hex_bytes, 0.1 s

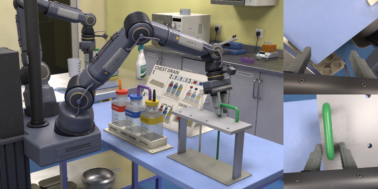R 307 458 1469, 18 96 -23, -78 0 -63, 32. L -266 392 2038, 0 100 -1, -12 -1 -99, 74. Base. Camera 1534, 0 26 97, 100 -1 0

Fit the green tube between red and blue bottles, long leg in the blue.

800800800800800800EF3800800800800800800532800800800
